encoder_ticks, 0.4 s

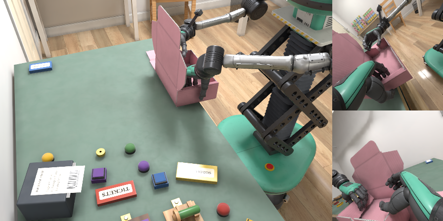R joints 0 15 -3 94 110 -38 -33, 502 -101 880, 23 94 -24, 91 -13 38, 49, tips 15 15 124, 21 78 126, 4 79 125, -12 79 121, -27 81 109. L joints 70 40 -80 81 -75 59 118, 502 96 839, -1 -1 -100, 0 100 -1, 43, tips 15 -19 124, 21 -76 125, 4 -78 125, -12 -74 122, -28 -74 109. Torso joints 275. Base. Camera 886 799 1482, -26 -69 -68, -93 36 0
2051,2213,2010,3120,3302,1611,1678,49,15,15,124,21,78,126,4,79,125,-12,79,121,-27,81,109,2844,2506,1136,2966,1196,2720,3394,43,15,-19,124,21,-76,125,4,-78,125,-12,-74,122,-28,-74,109,275,0,0,2048

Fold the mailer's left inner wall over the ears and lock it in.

2056,2201,2013,3094,3312,1598,1659,53,8,11,123,21,78,126,4,79,125,-15,76,122,-25,80,109,2862,2473,1106,2935,1152,2739,3416,35,16,-26,123,21,-74,125,4,-76,125,-12,-75,122,-28,-75,109,275,0,0,2048
